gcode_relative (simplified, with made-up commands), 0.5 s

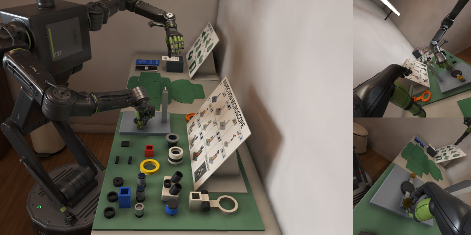R 406 93 57, 2 1 -100, -37 93 0, 16, tips 15 34 124, 20 69 127, 6 62 125, -10 40 66, -21 39 60. L 359 431 274, 32 -38 -87, -55 67 -50, 96, tips 15 12 123, 21 -106 124, 4 -106 125, -13 -107 122, -28 -104 102. Base. Camera 998 -788 778, -37 76 -54, 88 47 6

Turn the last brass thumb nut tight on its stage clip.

T1 G91 G1 X-0.7 Y-1.1 Z-1.0 A-0.5 B0.1 C-40.6 S0.0
T1 M100 (thumb) 1.7 15.7 -5.7
T1 M100 (index) -0.8 -9.2 -2.8
T1 M100 (middle) -1.0 -8.1 -3.3
T1 M100 (ring) 0.0 0.0 -5.0
T1 M100 (little) 0.7 0.7 -3.8
T2 G91 G1 X-0.4 Y-0.9 Z0.5
M100 (base) -0.3 -0.2 0.0
